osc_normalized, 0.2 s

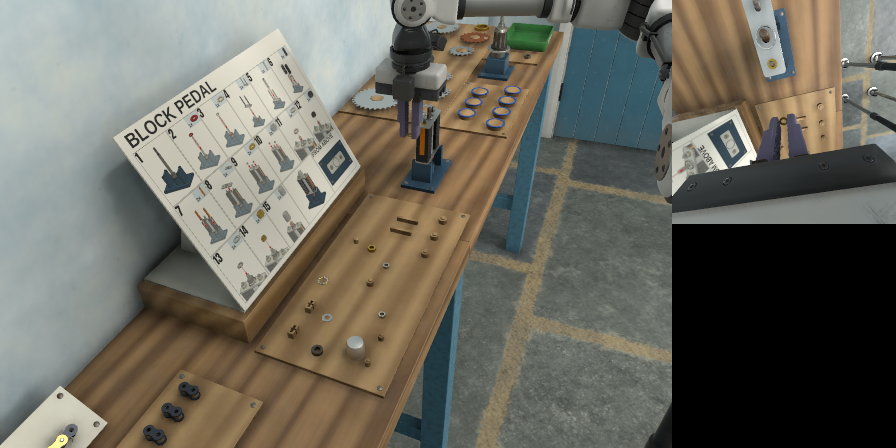R 668 -228 150, 0 0 -100, -100 -2 0, 11. Camera 354 623 643, 39 -69 -61, -89 -45 -7

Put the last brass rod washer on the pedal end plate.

[-0.002, -0.259, 0.084, 0.000, 0.000, 0.000, 0.83]
